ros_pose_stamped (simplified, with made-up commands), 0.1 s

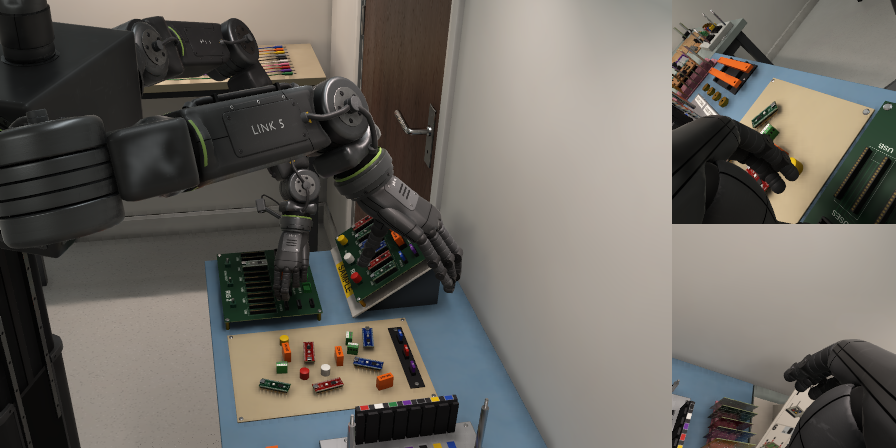R 559 -100 503, 0 0 -100, 100 0 0, 81, tips 13 -10 103, 18 89 104, 3 90 105, -11 90 102, -24 88 86. L 273 362 76, 0 1 -100, -12 99 1, 31, tips 12 -18 105, 20 -62 106, 5 -61 106, -9 -35 53, -18 -33 48. Base. Camera 640 -829 1020, -19 82 -54, 97 24 3
right_pose: {position: {x: 0.5595, y: -0.1000, z: 0.5025}, orientation: {x: -0.707, y: -0.707, z: 0.002, w: 0.000}}
right_gripper: {position: 0.0806}
right_thumb: {thumb_x: 0.0125, thumb_y: -0.0104, thumb_z: 0.1033}
right_index: {index_x: 0.0177, index_y: 0.0890, index_z: 0.1043}
right_middle: {middle_x: 0.0033, middle_y: 0.0896, middle_z: 0.1053}
right_ring: {ring_x: -0.0105, ring_y: 0.0899, ring_z: 0.1022}
right_little: {little_x: -0.0237, little_y: 0.0878, little_z: 0.0858}
left_pose: {position: {x: 0.2734, y: 0.3618, z: 0.0758}, orientation: {x: 0.061, y: -0.998, z: -0.003, w: 0.001}}
left_gripper: {position: 0.0309}
left_thumb: {thumb_x: 0.0122, thumb_y: -0.0176, thumb_z: 0.1047}
left_index: {index_x: 0.0201, index_y: -0.0616, index_z: 0.1061}
left_middle: {middle_x: 0.0054, middle_y: -0.0606, middle_z: 0.1056}
left_ring: {ring_x: -0.0086, ring_y: -0.0347, ring_z: 0.0534}
left_little: {little_x: -0.0183, little_y: -0.0335, little_z: 0.0477}
base: {forward: 0.0000, left: 0.0000, turn_left: 0.000}

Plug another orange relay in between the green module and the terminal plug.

right_pose: {position: {x: 0.5597, y: -0.1001, z: 0.5024}, orientation: {x: -0.707, y: -0.707, z: 0.001, w: 0.001}}
left_pose: {position: {x: 0.2880, y: 0.3181, z: 0.0754}, orientation: {x: 0.346, y: -0.938, z: 0.002, w: 0.001}}
left_gripper: {position: 0.0312}
left_thumb: {thumb_x: 0.0124, thumb_y: -0.0175, thumb_z: 0.1048}
left_index: {index_x: 0.0200, index_y: -0.0618, index_z: 0.1060}
left_middle: {middle_x: 0.0053, middle_y: -0.0601, middle_z: 0.1055}
left_ring: {ring_x: -0.0086, ring_y: -0.0348, ring_z: 0.0537}
left_little: {little_x: -0.0181, little_y: -0.0336, little_z: 0.0482}
base: {forward: -0.0003, left: -0.0001, turn_left: 0.000}
